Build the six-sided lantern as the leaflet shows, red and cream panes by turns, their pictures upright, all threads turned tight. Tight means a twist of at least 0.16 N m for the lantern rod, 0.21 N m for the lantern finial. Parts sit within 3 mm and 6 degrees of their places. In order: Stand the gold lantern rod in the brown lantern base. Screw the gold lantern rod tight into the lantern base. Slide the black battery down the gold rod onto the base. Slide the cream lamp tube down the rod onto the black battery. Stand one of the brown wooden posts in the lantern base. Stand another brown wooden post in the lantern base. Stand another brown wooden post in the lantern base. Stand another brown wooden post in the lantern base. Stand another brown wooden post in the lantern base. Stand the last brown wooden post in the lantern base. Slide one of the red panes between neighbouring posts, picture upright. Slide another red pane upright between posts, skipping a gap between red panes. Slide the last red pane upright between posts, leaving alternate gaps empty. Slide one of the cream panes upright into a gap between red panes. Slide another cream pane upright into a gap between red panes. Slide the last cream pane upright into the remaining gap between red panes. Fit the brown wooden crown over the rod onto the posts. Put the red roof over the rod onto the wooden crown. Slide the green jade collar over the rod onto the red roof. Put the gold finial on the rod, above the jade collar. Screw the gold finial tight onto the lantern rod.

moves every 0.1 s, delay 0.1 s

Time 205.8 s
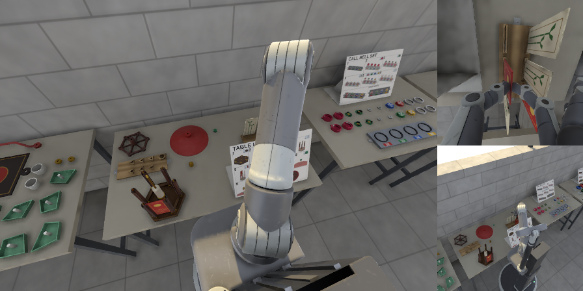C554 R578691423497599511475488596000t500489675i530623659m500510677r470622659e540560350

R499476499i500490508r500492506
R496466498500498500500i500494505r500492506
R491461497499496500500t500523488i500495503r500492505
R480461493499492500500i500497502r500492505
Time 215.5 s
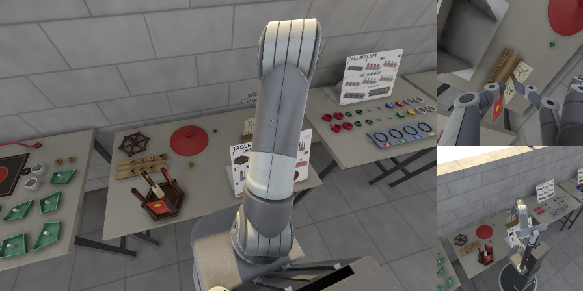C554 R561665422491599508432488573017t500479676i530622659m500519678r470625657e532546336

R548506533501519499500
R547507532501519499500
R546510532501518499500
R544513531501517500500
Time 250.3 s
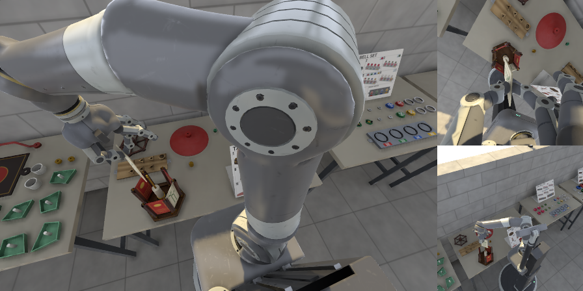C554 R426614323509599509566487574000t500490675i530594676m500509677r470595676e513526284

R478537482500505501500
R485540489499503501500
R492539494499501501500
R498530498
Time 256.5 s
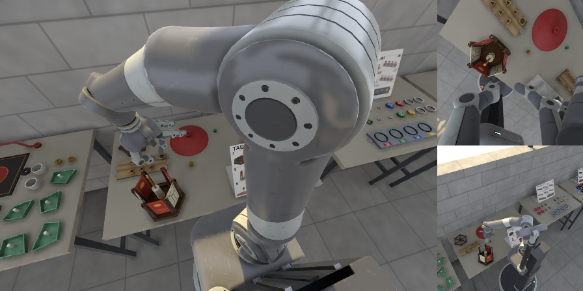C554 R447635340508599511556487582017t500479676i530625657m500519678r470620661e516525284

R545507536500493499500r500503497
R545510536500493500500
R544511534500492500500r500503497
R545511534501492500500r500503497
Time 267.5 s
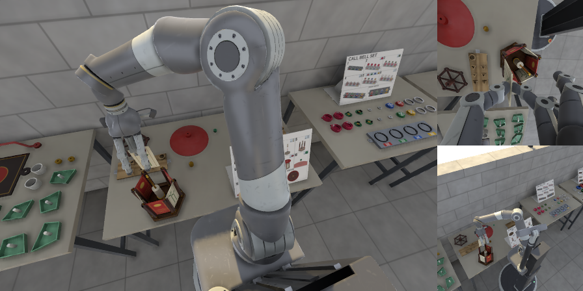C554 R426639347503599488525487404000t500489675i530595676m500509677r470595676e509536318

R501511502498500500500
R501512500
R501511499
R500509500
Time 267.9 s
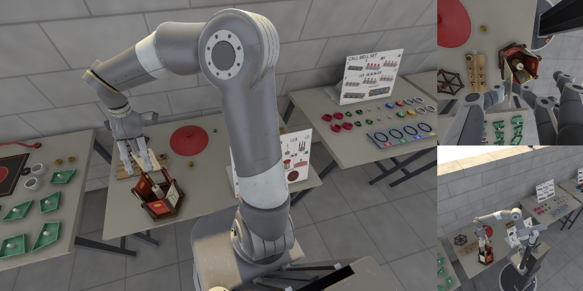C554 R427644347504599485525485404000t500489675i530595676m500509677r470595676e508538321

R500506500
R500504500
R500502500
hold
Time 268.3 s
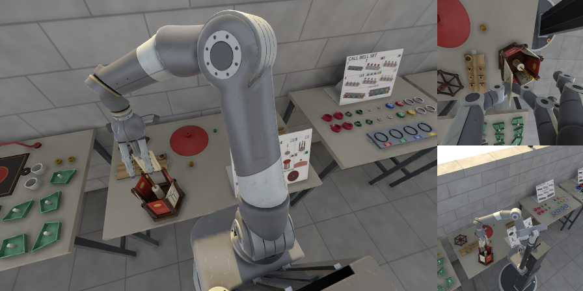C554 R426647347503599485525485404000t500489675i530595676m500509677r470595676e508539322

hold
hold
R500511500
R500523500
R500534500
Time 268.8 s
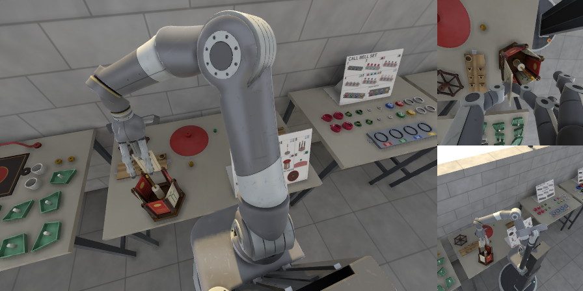C554 R426649347503599485525485404000t500489675i530595676m500509677r470595676e507539323

R500540500
R501544500
R501543500
R500540499
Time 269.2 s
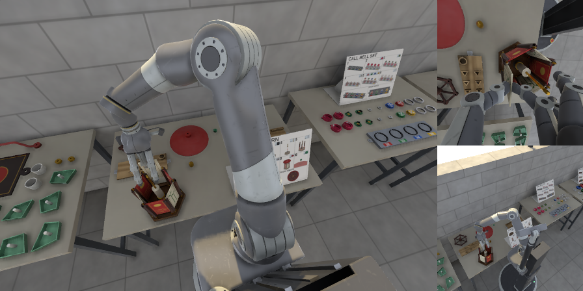C554 R426666347504599485525484404000t500489675i530595676m500509677r470595676e503545331

R500536500
R500527500
R501517500t500517492m500471484
R501510500t500506498m500489496
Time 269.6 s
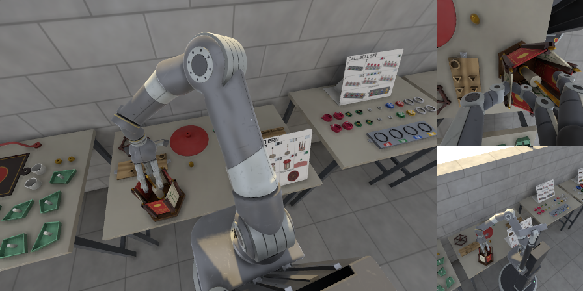C554 R427682347504599485525484404000t500489675i530595676m500509677r470595676e498552337

R500506499t500499500m500501500
R500503500t500498500m500502500
Rt500497500m500503500
Rt500496499m500503499
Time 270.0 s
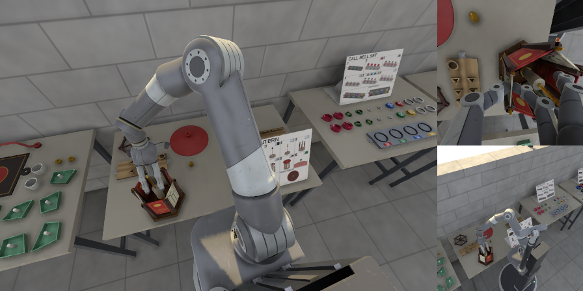C554 R426685347503599485525485404000t500488675i530595676m500511678r470595676e497554338

Rt500493500i500514492m500506500r500514493
Ri500517491m500505500r500517491
R500497500t500496501i500517490r500517490
R500488500i500516489r500516489
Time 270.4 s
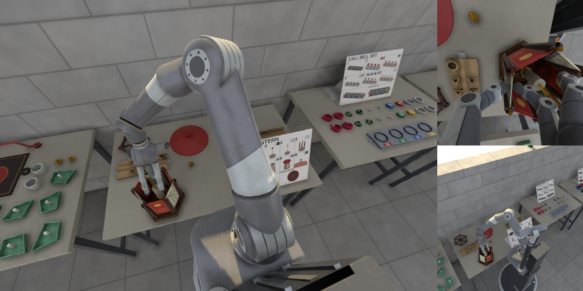C554 R427686347503599485525485404011t500482675i530605671m500516678r470605671e497554338

R499477500t500495500i500512490m500505500r500513490
R497464502500501501500t500487500i500510492m500513500r500510492
R495455504500502501500t500485500m500515500
R490456507499504502500
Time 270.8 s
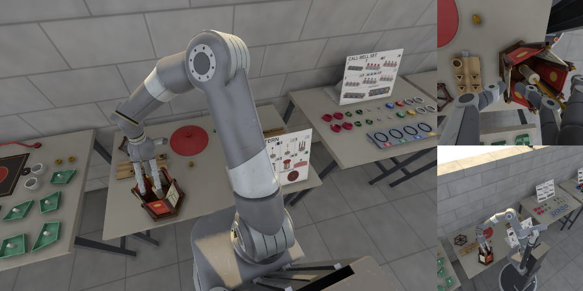C554 R426676347503599485524485404021t500477675i530621660m500522678r470622659e501549334

R483464511499506503500
R477477515500508504500
R471489518500511505500
R465504522500513506500
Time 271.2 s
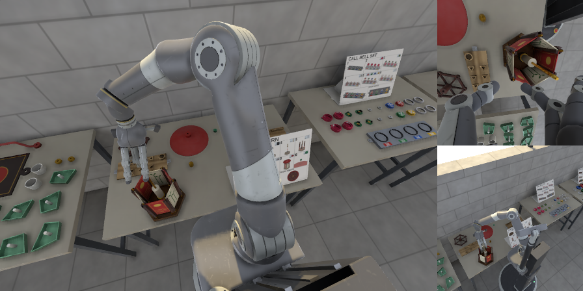C554 R419660352497599485516486402044t500466676i530624657m500533678r470624658e503546331

R461515526501515508500
R460522529501516509500
R461525530502515509500
R463527532503516508500
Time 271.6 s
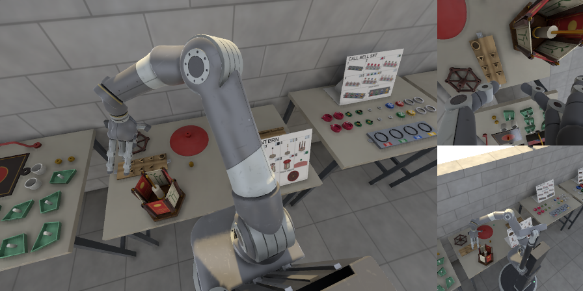C554 R402665363484598488496487401044t500465676i530624657m500533678r470624657e496554338

R465528534504516509500i500500499
R468528537505516509500
R471527540505516509500i500501499
R474527542505516508500i500503497
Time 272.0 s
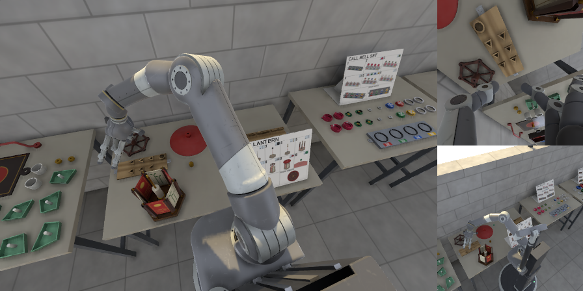C554 R386677378471596497473489404044t500465676i530622660m500533678r470624657e486566344

R477527543506516508500i500503497
R479527544506516508500i500505496
R481527545506515507500i500503497
R482530544507515506500
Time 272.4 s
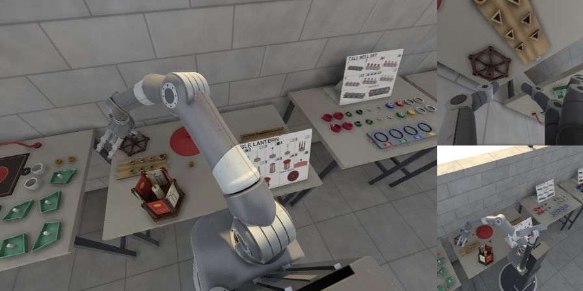C554 R375689397462592512451491413044t500465676i530620661m500533678r470624657e477579347

R484533541507514506500i500504496
R487533532506511505500i500503497
R491531523505508504500
R495525513
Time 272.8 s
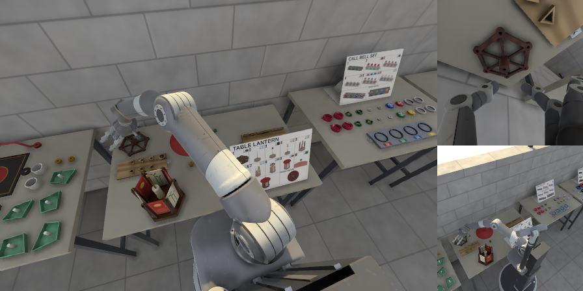C554 R367702415459587526435493424044t500465676i530620661m500533678r470624657e468596347

R498518506502502501500i500503497
R500511502
R500506500i500503497
R500503500i500503497
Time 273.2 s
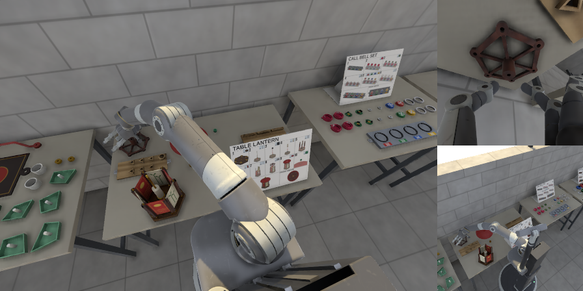C554 R366711418459586530432493427044t500465676i530619662m500533678r470624657e465604347

Ri500503497
Ri500503497
hold
Ri500505496
Ri500506495
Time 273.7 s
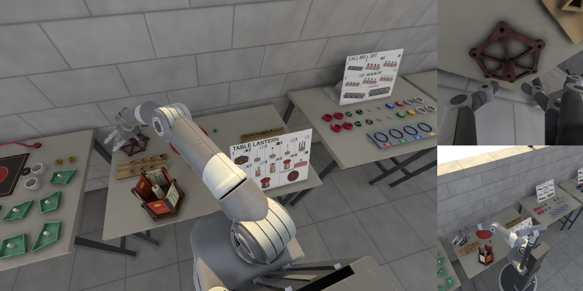C554 R366712419459586531432494427044t500465676i530615665m500533678r470624657e465604347

R500502500
R501510500i500505496
R501519500i500505496
R501521501i500505496
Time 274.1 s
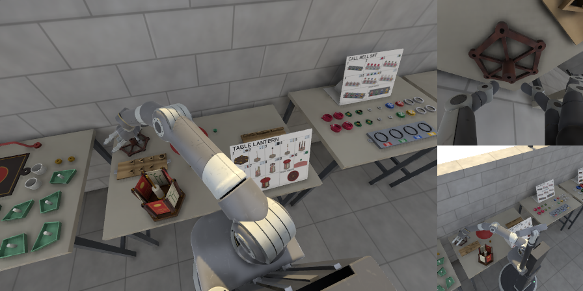C554 R366713419459586531432494427044t500465676i530619662m500533678r470624657e464606347

R500516501t500504500i500503497m500496500
R501510500t500511500m500488500
R500506500t500511500
R500503500t500507500m500493500
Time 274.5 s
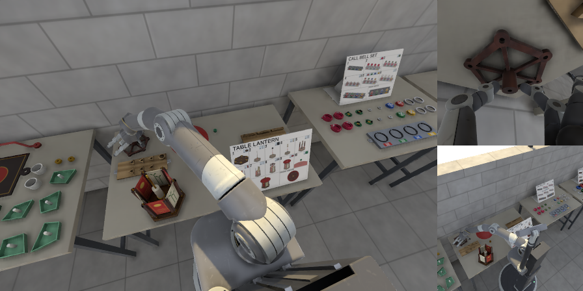C554 R366721419459586531432494427037t500468676i530623658m500529678r470624657e464611348

Rt500506498i500498501m500491497r500498502
Rt500514494i500493506m500477490r500494505
Rt500524490i500492506m500464482r500493506
Rt500524490i500492506m500463482r500492506
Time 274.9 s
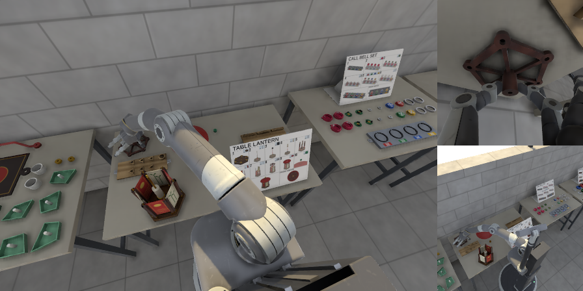C554 R366722419459586531432494427025t500474675i530622659m500523678r470622659e464612348

Rt500524490i500492506m500462482r500492506
Ri500492505r500492506
Ri500492505m500463482r500492505
R501497500i500492505r500492505
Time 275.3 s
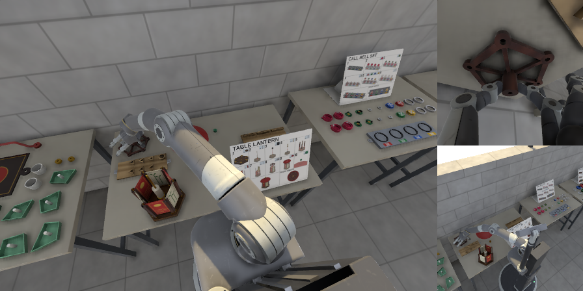C554 R366722419459586531432494427023t500475675i530612667m500522677r470613667e464612348

R501488500i500492505r500492505
R501477500i500492504r500492505
R503464496500501500500i500492504
R505453492500503500500i500493504
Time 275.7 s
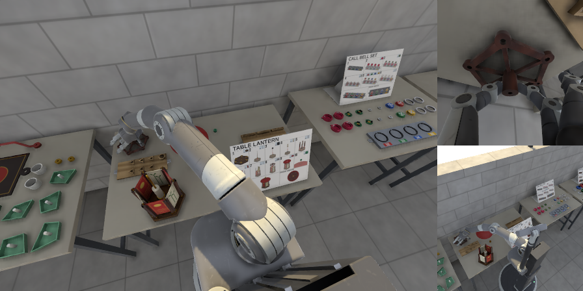C554 R366717419459586531432494427023t500475675i530602672m500522677r470603673e464608348

R509448486500505500500
R513449479500508499500
R517452474500510499500
R519456469499511499500
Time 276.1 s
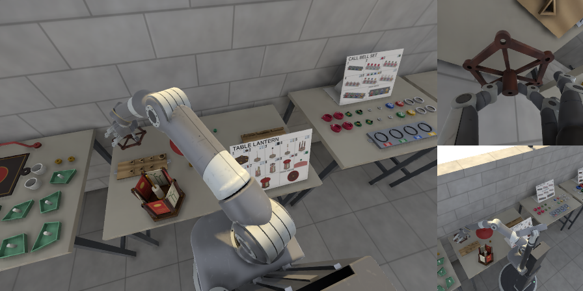C554 R370695413461585535427494432023t500475675i530596676m500522677r470600675e466584341

R523461465499513499500
R525464463500515499500
R525467460500516499500
R526470459499516499500
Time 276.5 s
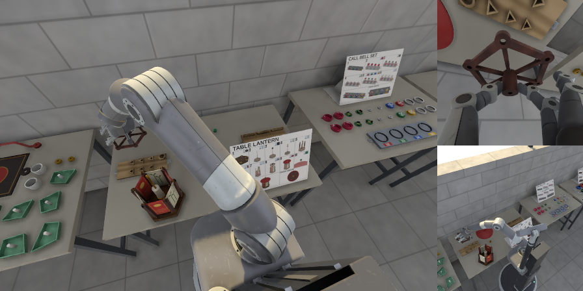C554 R380677399468585541415493447023t500475675i530595676m500522677r470600675e467561322

R528473458499516499500
R529475458500517499500
R528476456500517498500
R528477456500517498500
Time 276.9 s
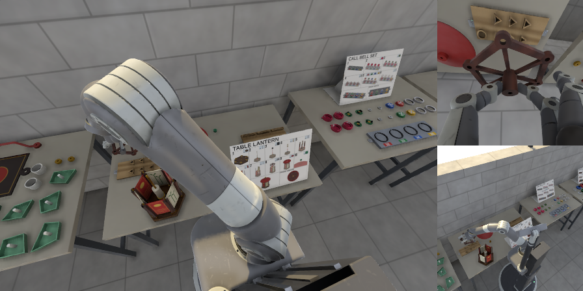C554 R393665381478585547405492470023t500475675i530595676m500522677r470600675e471546299

R529477457500518499500
R529477457500518499500
R528477457499517498500
R528477457499517498500
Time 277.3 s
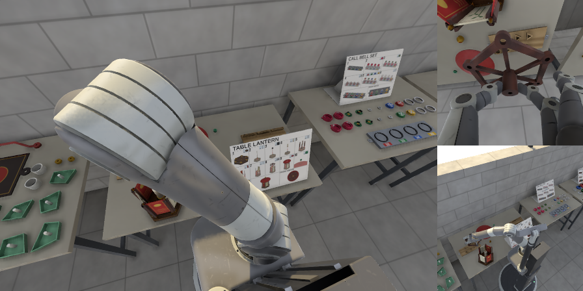C554 R406654362491585551400492495023t500475675i530595676m500522677r470600675e480537283

R529477457500518499500
R529478457500518499500
R528482458500517498500
R526487461500516498500
